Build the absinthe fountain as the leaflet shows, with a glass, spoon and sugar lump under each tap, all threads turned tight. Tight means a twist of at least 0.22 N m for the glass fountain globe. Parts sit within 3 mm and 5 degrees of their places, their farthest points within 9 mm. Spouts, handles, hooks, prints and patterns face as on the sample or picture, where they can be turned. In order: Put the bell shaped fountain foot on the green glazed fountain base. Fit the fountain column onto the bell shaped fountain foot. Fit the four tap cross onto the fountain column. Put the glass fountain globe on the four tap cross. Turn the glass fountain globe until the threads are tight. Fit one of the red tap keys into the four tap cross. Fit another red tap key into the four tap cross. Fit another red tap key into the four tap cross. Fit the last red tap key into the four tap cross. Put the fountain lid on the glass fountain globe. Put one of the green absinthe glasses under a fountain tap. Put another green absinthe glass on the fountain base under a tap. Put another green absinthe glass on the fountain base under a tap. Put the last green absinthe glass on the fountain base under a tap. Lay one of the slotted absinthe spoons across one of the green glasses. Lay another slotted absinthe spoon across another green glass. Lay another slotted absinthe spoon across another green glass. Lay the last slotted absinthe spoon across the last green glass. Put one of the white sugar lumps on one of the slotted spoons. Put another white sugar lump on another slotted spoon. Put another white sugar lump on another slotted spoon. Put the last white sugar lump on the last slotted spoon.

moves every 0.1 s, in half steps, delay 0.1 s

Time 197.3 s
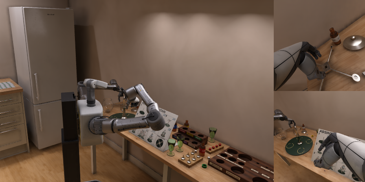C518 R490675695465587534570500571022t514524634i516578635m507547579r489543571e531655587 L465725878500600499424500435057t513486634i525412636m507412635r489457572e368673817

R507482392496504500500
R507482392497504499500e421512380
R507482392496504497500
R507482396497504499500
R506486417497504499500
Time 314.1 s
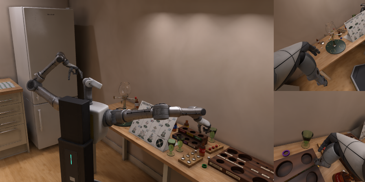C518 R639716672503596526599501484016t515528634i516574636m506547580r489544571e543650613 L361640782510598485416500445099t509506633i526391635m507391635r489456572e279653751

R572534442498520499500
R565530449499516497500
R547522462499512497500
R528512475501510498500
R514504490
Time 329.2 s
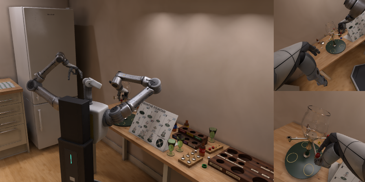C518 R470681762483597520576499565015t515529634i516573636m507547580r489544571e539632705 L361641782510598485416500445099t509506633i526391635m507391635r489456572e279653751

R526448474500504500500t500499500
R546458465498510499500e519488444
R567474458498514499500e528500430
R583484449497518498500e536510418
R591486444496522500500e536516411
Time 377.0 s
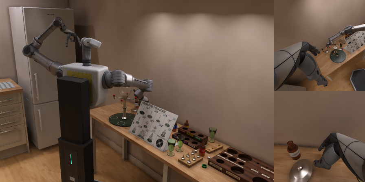C518 R518724844477586545589500546023t514523634i517578636m507547580r489543571e524640733 L361565782510598485416500445099t509506633i526391635m507391635r489456572e279578751

R442496508500470500500
R452498508499474502500
R467498503501480503500
R484498499502490501500
hold
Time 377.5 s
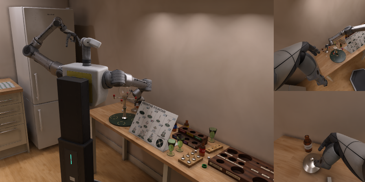C518 R506724846468587538577500564023t514523634i517578636m507547580r489543571e522640735 L361565782510598485416500445099t509506633i526391635m507391635r489456572e279578751

hold
hold
hold
R494512501
R490528508
R485536512
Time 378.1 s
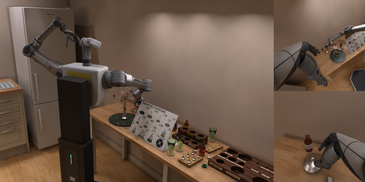C518 R505726847467586538576500565023t514523634i517578636m507547580r489543571e519643736 L361565782510598485416500445099t509506633i526391635m507391635r489456572e279578751

R484538514501498498500
R488530511
R493520507
R497508501
hold
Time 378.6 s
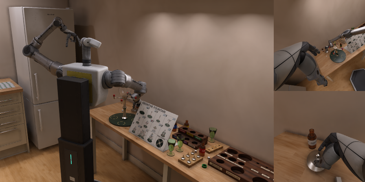C518 R502735850468587538576500565023t514523634i517578636m507547580r489543571e510648740 L361565782510598485416500445099t509506633i526391635m507391635r489456572e279578751

hold
Rt501503500i500497500
Rt501506500i500494499
Ri500493499
Rt501504500i500494500
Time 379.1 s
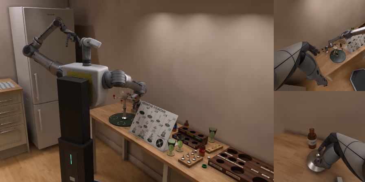C518 R502735850468587538576500565017t515527634i517574635m507547580r489543571e509648740 L361565782510598485416500445099t509506633i526391635m507391635r489456572e279578751

Rt501504500
Ri500496500
Rt501504500i500495500
Rt501504500i500495500
Ri500495500
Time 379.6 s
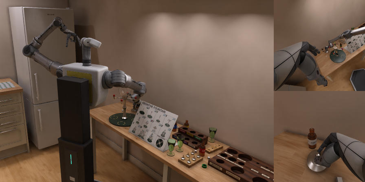C518 R503735850468587538576500565008t516533634i517567636m507547580r489543571e509648740 L361565782510598485416500445099t509506633i526391635m507391635r489456572e279578751

Rt500501500i500498499
R499498494t500508498i501490497m500500498r500500499
Rt502516495i503483494m500500496r500500497
Rt502521492i504479492
Rt502521492m500500497r500500497
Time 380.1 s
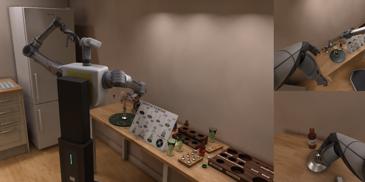C518 R502735850468587538576500565006t516534634i517565635m507547578r489543570e509648740 L361565782510598485416500445099t509506633i526391635m507391635r489456572e279578751

Rt502521493i503479492m500500497r500500497
Rt502521493m500500497r500500497
Rt502521493m500500497r500500497
Rt502521493m500500497r500501497
Rt502521493m500500497r500501497
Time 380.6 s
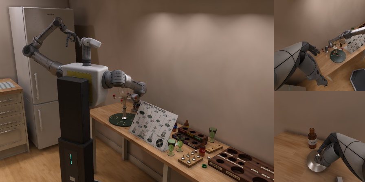C518 R502735850468587538576499565005t516534634i517564635m507547574r489543565e509648740 L361565782510598485416500445099t509506633i526391635m507391635r489456572e279578751

Rt502521493m500500497
Rt502521493m500500497r500501498
Rt502521493m500501497
Rt502521493r500501499
Rt502521493r500502499
Rt502521493
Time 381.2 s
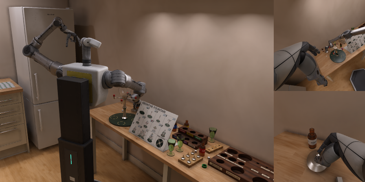C518 R502735850468587538576499565006t516534634i517564635m507549568r489545561e509648740 L361565782510598485416500445099t509506633i526391635m507391635r489456572e279578751

R499488494t502522493
R499472494t502522493
R500452493t502521493
R499434490500496500500t502521493
R495416485499490502500t502521493
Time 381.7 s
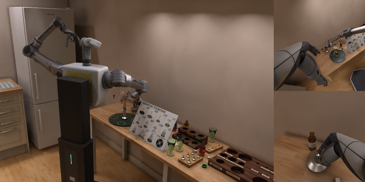C518 R502728850468587538576499565006t516534634i517564635m507549568r489547560e513644739 L361565782510598485416500445099t509506633i526391635m507391635r489456572e279578751

R494402480499486502500t502521493
R493390477500484500500t502521493
R493388477500482500500t502521493
R492388479499482502500t502521493
R491388477499482502500t502521493
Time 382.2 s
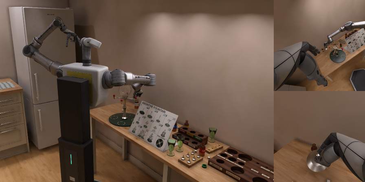C518 R500699845463587533565499576006t516534634i517564635m507549568r489547560e532624732 L361565782510598485416500445099t509506633i526391635m507391635r489456572e279578751

R492388479499482502500t502521493
R492388479499482502500t502521493
R493388477499482502500t502521493
R493388477499482502500t502521493
R492386479501482503500t502521493
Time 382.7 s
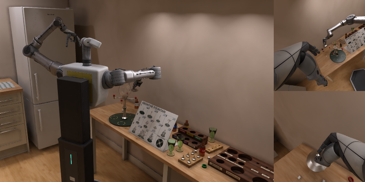C518 R498670839458587526553500585006t516534634i517564635m507549568r489547560e541608726 L361565782510598485416500445099t509506633i526391635m507391635r489456572e279578751

R491386477501482503500t502521493
R490390472500482500500t502521493
R487392465500480500500t502521493
R480404449499478502500t502521493
R474416433501476503500t502521493
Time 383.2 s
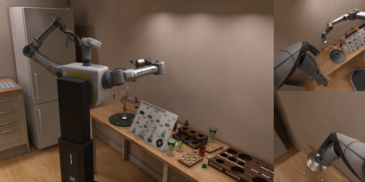C518 R495644832455587520539500592006t516534634i517564635m507549568r489547560e545598720 L361565782510598485416500445099t509506633i526391635m507391635r489456572e279578751

R469438418501476503500t502521493
R465464406499478502500t502521493
R460486399499478502500t502521493
R458504399501480503500t502521493e526498448
R460512403501482503500t502521493
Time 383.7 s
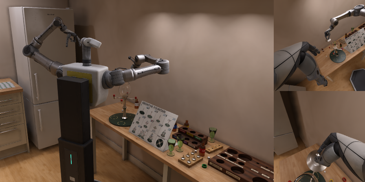C518 R485633808451587511520499598006t516534634i517564635m507549568r489547560e552593707 L361565782510598485416500445099t509506633i526391635m507391635r489456572e279578751

R463514410499484502500t502521493
R471512427499486502500t502521493
R479510448499490502500t502521493
R488504471499494502500t502521493
R496500488t502521493
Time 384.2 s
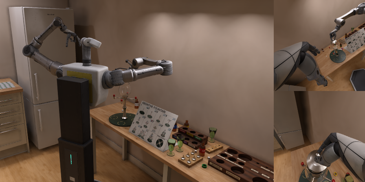C518 R477637789450586505509499600006t516534634i517564635m507549568r489547560e557593695 L361565782510598485416500445099t509506633i526391635m507391635r489456572e279578751

Rt502521493
Rt502521493
Rt501521493
R500498496t501521493
Rt501521493
Rt501521493
Rt501521493
R501500498t501521493
Rt501521492
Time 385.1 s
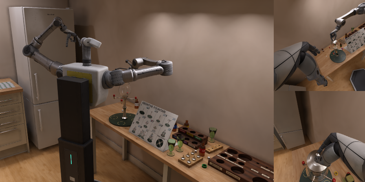C518 R477637789449586505509499600006t516534634i517564635m507549568r489547560e557593695 L361565782510598485416500445099t509506633i526391635m507391635r489456572e279578751

Rt501521492
Rt501521493
Rt501521493
Rt501521493
R499506497501500498500t501521493
R498514496504500498500t501521493
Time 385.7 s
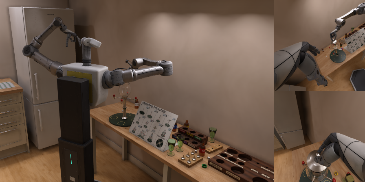C518 R477638789449586505509499600006t516534634i517564635m507549568r489547560e557594695 L361565782510598485416500445099t509506633i526391635m507391635r489456572e279578751

R498518496t501521493
R500516496t501521493
R502512497t501522493
R501510498t501522493
R499506497t501521492
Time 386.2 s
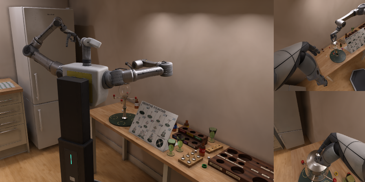C518 R477642789450586506508498600006t516534634i517564635m507549568r489547560e557596695 L361565782510598485416500445099t509506633i526391635m507391635r489456572e279578751

Rt501521492
Rt501521493
Rt501521493
Rt501521493
Rt501521493
Rt501516495i503484495
Rt500506499i501495499
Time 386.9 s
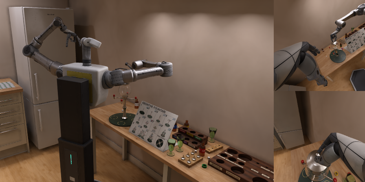C518 R476643789450586506508498600006t516534634i517564635m507549568r489547560e558596695 L361565782510598485416500445099t509506633i526391635m507391635r489456572e279578751

Rt500499500i499500500
Ri499500500
Ri500501499
Rt500500499
Rt500498500i500503500
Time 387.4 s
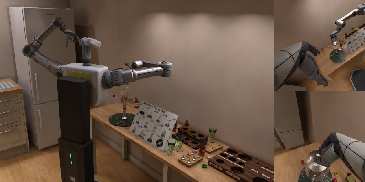C518 R476643789450587506508498600009t516532634i517566636m507549568r489547560e558596695 L361565782510598485416500445099t509506633i526391635m507391635r489456572e279578751

Rt499493500i499508500m500499503r500499503
Rt498492500i499509500m500500505r500497506
Rt499495500m500497505r500497507
Rt500499500i500502500m500499507r500498507
Rm500501505
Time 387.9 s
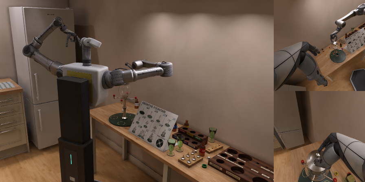C518 R476643789450587506508498600020t514525634i516576635m507546573r489544567e557596695 L361565782510598485416500445099t509506633i526391635m507391635r489456572e279578751

Rm500501505r500500503
hold
hold
R509486497m500500501
R518470495
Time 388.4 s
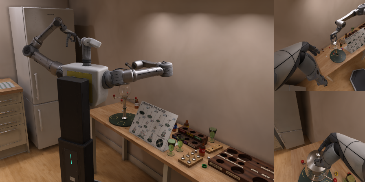C518 R477643789450587506508498600020t514525634i516576635m507547579r489543571e557596695 L361565782510598485416500445099t509506633i526391635m507391635r489456572e279578751

R530456491
R541452488499502497500e505472470
R553464480498506492500e505468463
R565482473496510488500
R579498465495514482500
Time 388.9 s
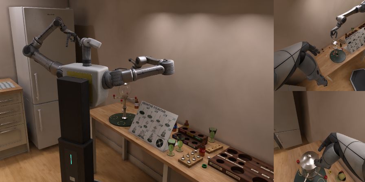C518 R488633786454589507512498599020t514525634i516576635m507547580r489543571e559590688 L361565782510598485416500445099t509506633i526391635m507391635r489456572e279578751

R590506463492518479500
R594510461492520479500
R594510461492520479500
R594510461492518476500
R591510461492518476500
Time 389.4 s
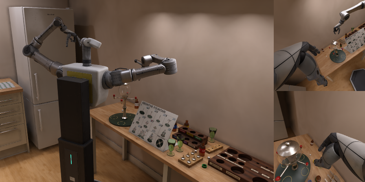C518 R513636776473596507529501596020t514525634i516576635m507547580r489543571e561585672 L361565782510598485416500445099t509506633i526391635m507391635r489456572e279578751

R584508466492518479500e498484466
R574508469493516481500e498488473
R556504476495510485500e499492480
R534504484497506491500
R514500493499504494500
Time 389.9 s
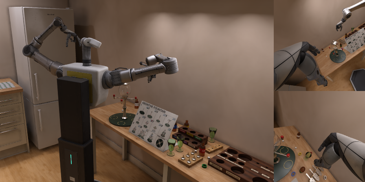C518 R533638768489599504541500591020t514525634i516576635m507547580r489543571e560582662 L361565782510598485416500445099t509506633i526391635m507391635r489456572e279578751

R504498498
hold
hold
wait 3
R498500496
R492500497501502506500
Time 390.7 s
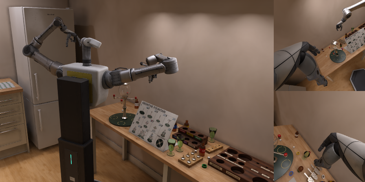C518 R535638768491600504542500591020t514525634i516576635m507547580r489543571e560582661 L361565782510598485416500445099t509506633i526391635m507391635r489456572e279578751

R481498497500506514500
R464498496501508524500
R453496496502512534500e500500500
R441492496501518546500e500502500
R431486496500524555500e501504498
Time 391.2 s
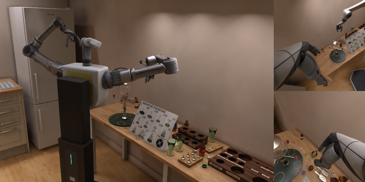C518 R523637768466594507550511586020t514525634i516576635m507547580r489543571e560582661 L361565782510598485416500445099t509506633i526391635m507391635r489456572e279578751

R424480496498530565500e501506498
R422468500496536573500e501506498
R424456504492542583500e500504496
R432446509487548591500e500506496
R445438515480554599500e502510497
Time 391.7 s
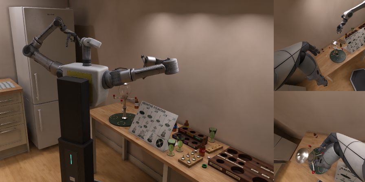C518 R501626770418551526554555564020t514525634i516576635m507547580r489543571e560583659 L361565782510598485416500445099t509506633i526391635m507391635r489456572e279578751

R461434520471558605500e502510497
R483434527465564610500e502510494
R506440535458568613500e503510492
R530452538452572619500e503512492
R552468541446576622500e503510492
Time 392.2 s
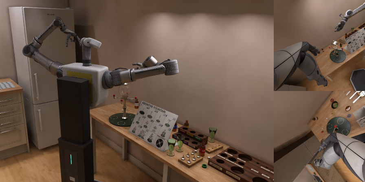C518 R499607781433483573492598515020t514525634i516576635m507547580r489543571e561585657 L361565782510598485416500445099t509506633i526391635m507391635r489456572e279578751

R571484541442578624500e502508494
R581492540442582627500
R584498535447584623500
R579506525453582617500
R572514513457580612500
